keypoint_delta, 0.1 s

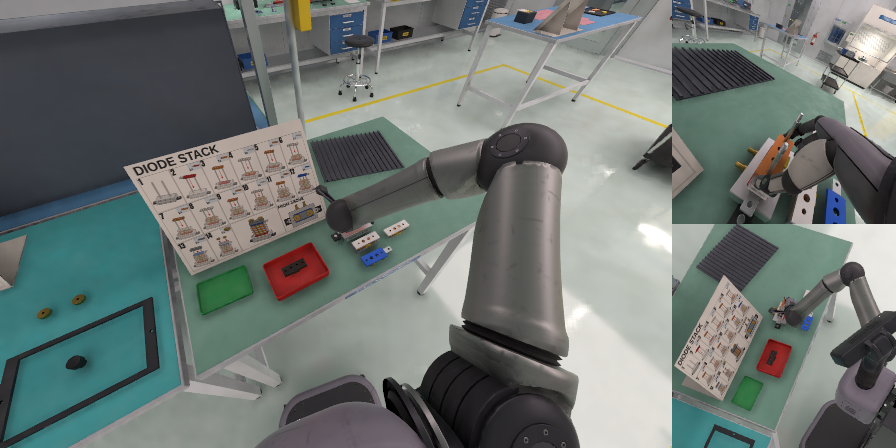R 50 530 442, -23 89 39, 86 1 50, 40, tips 14 6 105, 12 80 106, 6 38 53, -9 36 47. Base. Head -18 52. Camera 601, 0 79 61, 100 0 0

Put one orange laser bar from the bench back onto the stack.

R500501500496499497503499502t500497500i500502500m500500500r500500500 B500500500 E500499
